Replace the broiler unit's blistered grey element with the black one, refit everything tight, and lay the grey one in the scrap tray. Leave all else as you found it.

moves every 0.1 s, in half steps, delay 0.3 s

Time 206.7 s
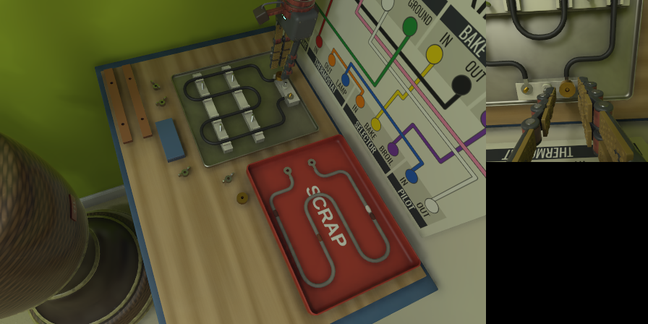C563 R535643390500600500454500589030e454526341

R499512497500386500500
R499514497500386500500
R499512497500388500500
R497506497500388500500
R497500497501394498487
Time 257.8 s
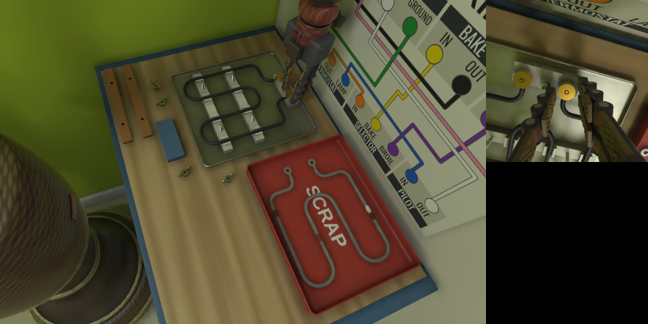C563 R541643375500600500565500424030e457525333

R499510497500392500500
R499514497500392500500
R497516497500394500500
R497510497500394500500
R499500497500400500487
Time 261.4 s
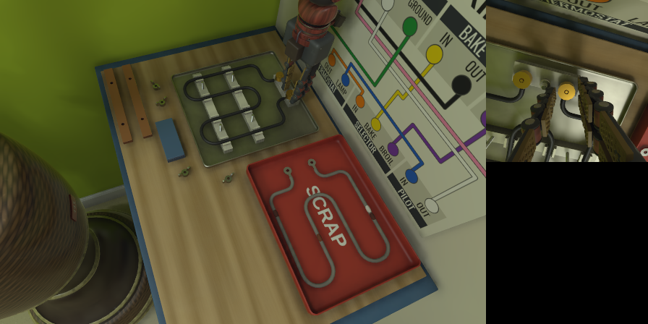C563 R541645375500600500564500423031e457526333

R501510498500394500500
R497516497500394500500
R497516497500392500500
R496510499500392500500
R499502497500400500486
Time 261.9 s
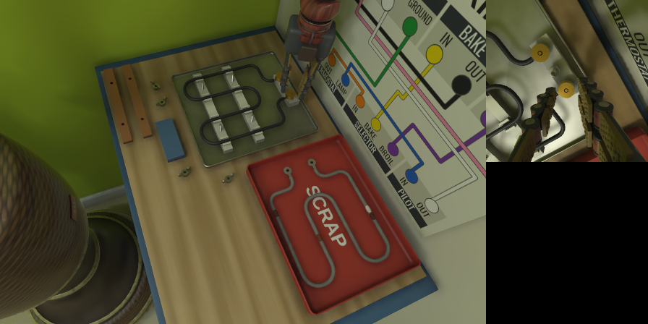C563 R541644375500600500600500494031e457525333

R499496497500432500500
R499494497500468500500
R499496497500488500500
hold
hold
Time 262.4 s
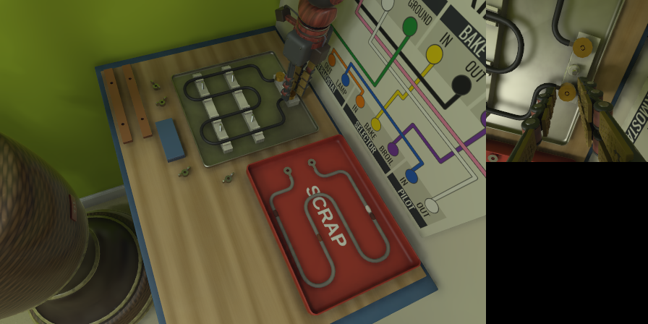C563 R541647375500600500573500568028e457527334

R499496497
R499496497501502498493
R499496497501502498504
hold
hold
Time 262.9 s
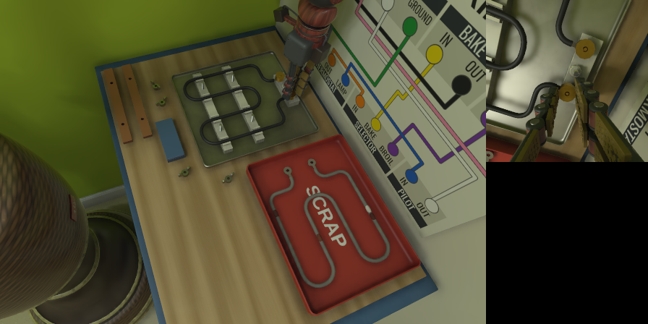C563 R541647375500600500571501570022e457527334

hold
R499496497502544501500
R499496497502588501500
R499496497500606500500
R499496497501606498500
R499496497501606498500
R499496497500608500500
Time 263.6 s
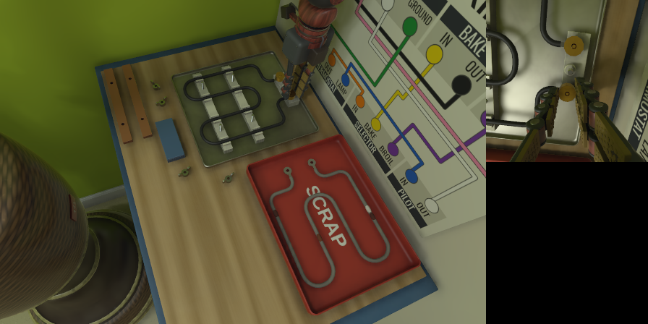C563 R541647375499600500590500544022e457527333

R499496497500608500500
R499496497500600500500
R497496497501568498500
R497496497501534498510
R497496497500512500508
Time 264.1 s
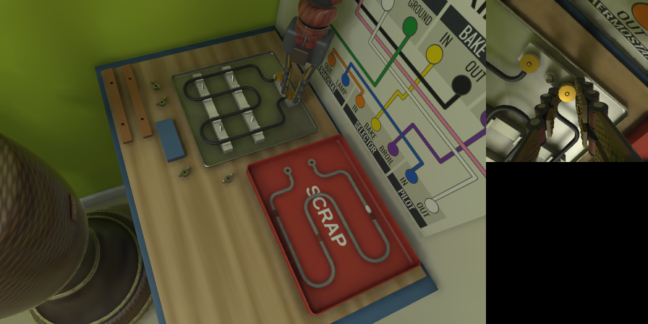C563 R541647376500600500585500448022e457527334

hold
hold
hold
hold
hold
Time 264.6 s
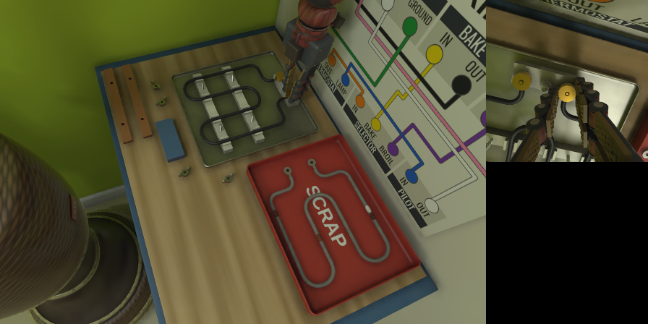C563 R541647376500600500563500423022e457526334

hold
R499494497
R499480497
R499466497500492500500
R499470497500456500500
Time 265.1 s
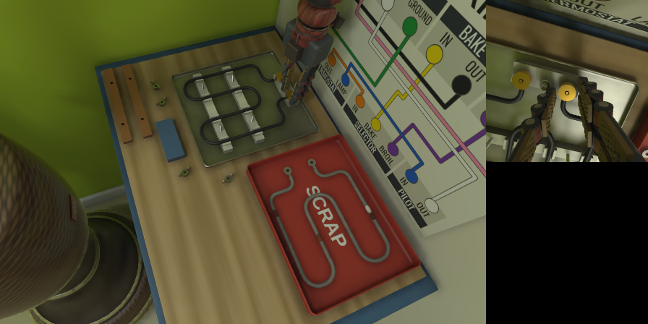C563 R541647375500600500564500423030e457526334

R499490497500416500500
R499506497500396500500
R499510497500394500500
R499516497500394500500
R499516497500392500500
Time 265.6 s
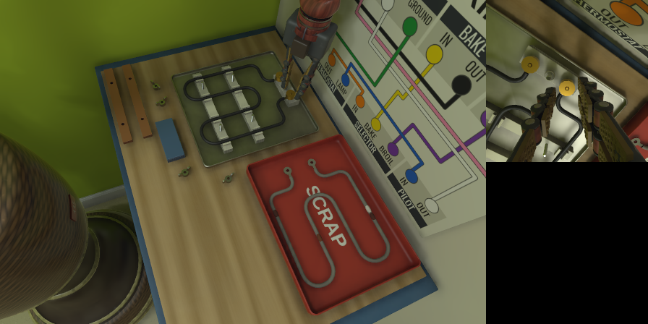C563 R541642375500600500590500456030e456524333

R497510497500392500500
R497500497500400500487
R497496497500432500500
R499496497500468500500
R499496497500488500500
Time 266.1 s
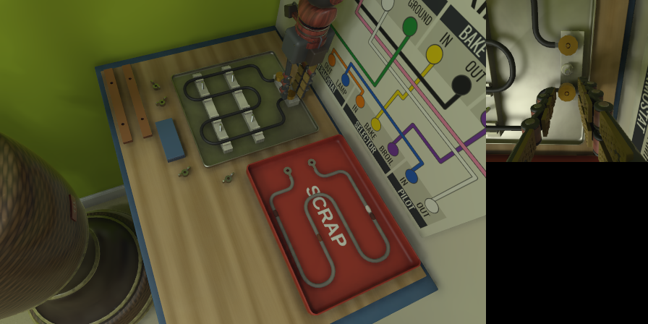C563 R541647375500600500586500551030e457526333

hold
hold
hold
R499496497500502500493
R499496497500502500504
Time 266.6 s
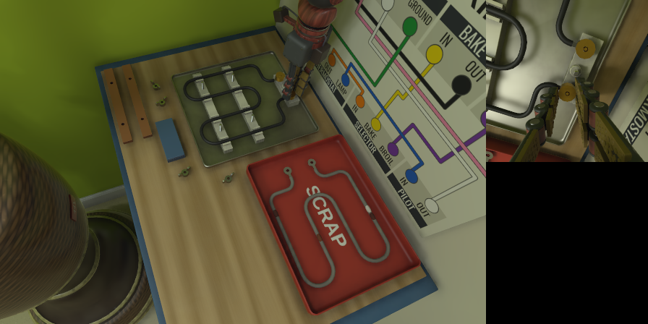C563 R541647375500600500571500570023e457526334

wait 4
R499498497
hold
hold
R499498497500544500500
R499498497501588498500
R499498497501606498500
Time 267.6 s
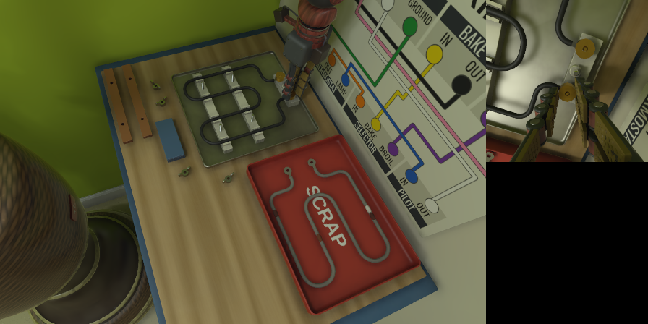C563 R541647375500600500572500570022e457527334

R499498497502606501500
R499498497502608501500
R499498497501608498500
R499498497501606498500
R499498497500600500500
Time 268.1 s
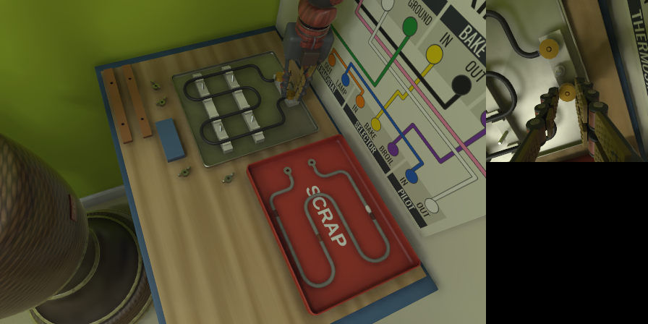C563 R541647375499600500600501495022e458527334

R499498497500570500500
R499498497500534500510
R499498497500510500508
hold
hold
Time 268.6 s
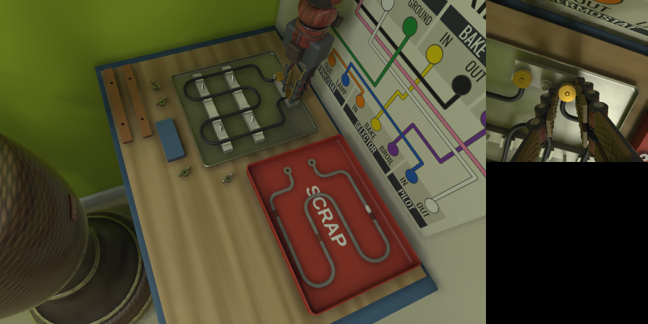C563 R541647376500600500565500424022e458527334

hold
hold
R497492497
R497480497
R497466497501494498500
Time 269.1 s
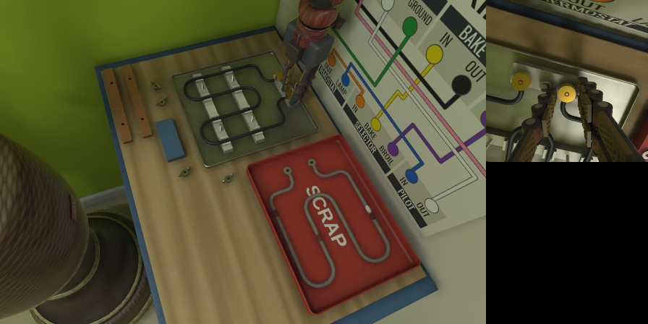C563 R541647375500600500564500423030e458527334

R499470497501456498500
R497488497500416500500
R499504497499396502500
R501510498500392500500
R499516497500392500500
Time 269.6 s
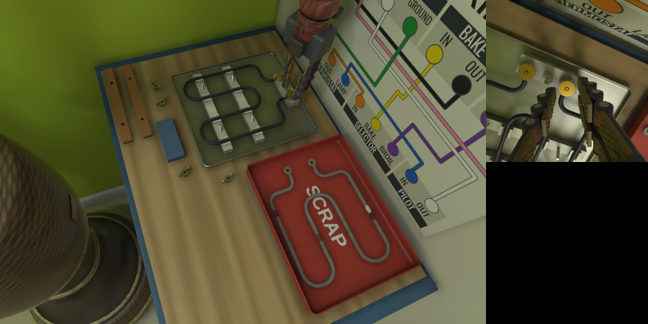C563 R541642375500600500579500439030e456524333

R497518497500394500500
R497510497500394500500
R499500497500400500487
R499496497500432500500
R497496497500466500500
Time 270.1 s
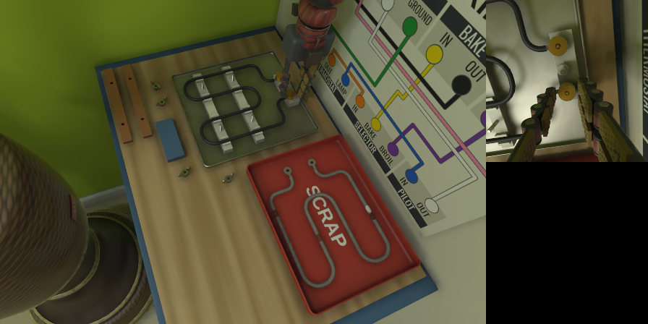C563 R541647375500600500594500534030e457526333

hold
hold
hold
hold
hold
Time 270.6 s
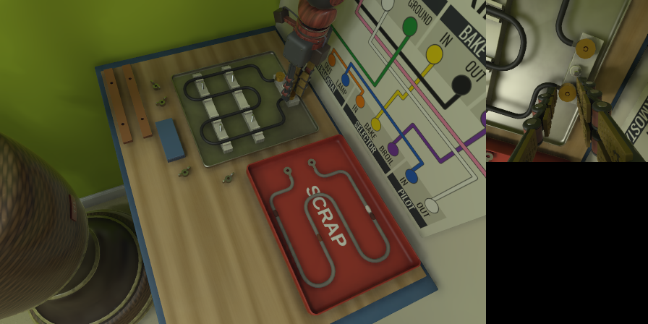C563 R541647375500600500571500570025e457527333

R499496497501500498493
R499496497501500498504
hold
R499496497500500500500
hold
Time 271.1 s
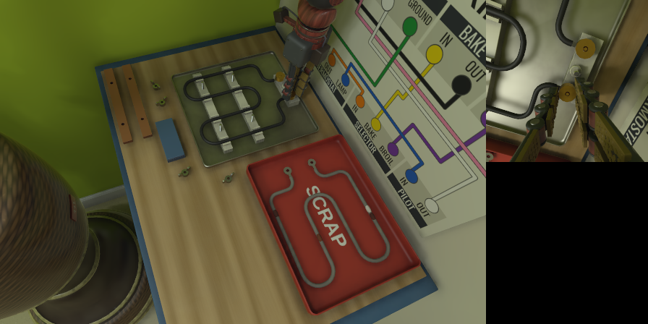C563 R541647375500600500572500570022e457527333

hold
R499496497500544500500
R499496497500588500500
R499496497500606500500
R499496497500608500500
R499496497503608499500
R499496497501606498500
R499496497500606500500
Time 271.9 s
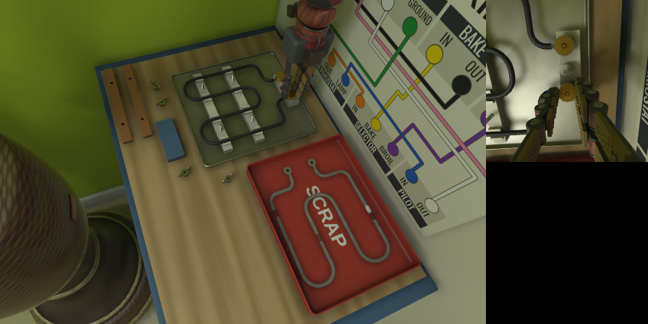C563 R541647375500600500597500525022e457527334

R499496497500602500500
R499496496501570498500
R499496496501532498510
R499496496500510500508
hold
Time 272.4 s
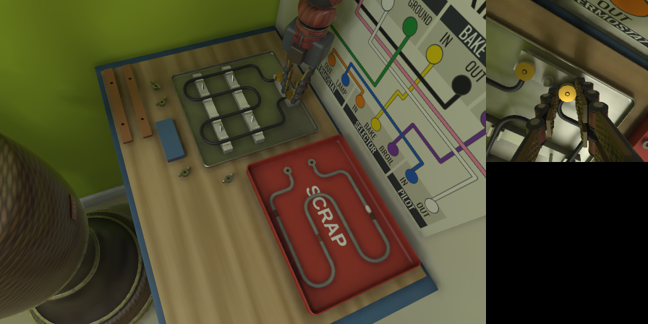C563 R541647376500600500574500433022e457527334

hold
hold
R496496499
R496494499
R496480499
